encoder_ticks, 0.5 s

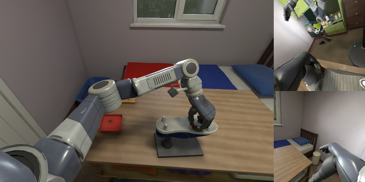R joints 96 53 -10 121 66 -103 29, 302 -502 373, 61 8 -79, 60 -70 39, 96, tips 15 -12 123, 21 106 124, 4 106 125, -13 107 122, -28 104 102. L joints 4 84 -74 54 110 -86 -69, 495 -75 194, 0 0 -100, 47 88 0, 5, tips 15 -32 125, 16 -60 126, 6 -44 74, -10 -40 66, -22 -39 59. Torso joints 544. Base. Head 22 39. Camera 112 29 636, 72 29 -63, 37 -93 0
3136,2653,1931,3428,2801,875,2374,96,15,-12,123,21,106,124,4,106,125,-13,107,122,-28,104,102,2095,3004,1211,2661,3301,1065,1266,5,15,-32,125,16,-60,126,6,-44,74,-10,-40,66,-22,-39,59,544,0,0,2048,2295,2493

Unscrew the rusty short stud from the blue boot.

3137,2639,1928,3431,2797,880,2366,96,15,-12,123,21,106,124,4,106,125,-13,107,122,-28,104,102,2241,3023,1112,2984,3054,1361,1971,0,16,-47,120,18,-47,120,6,-44,69,-10,-40,61,-20,-40,55,549,0,0,2048,2294,2493
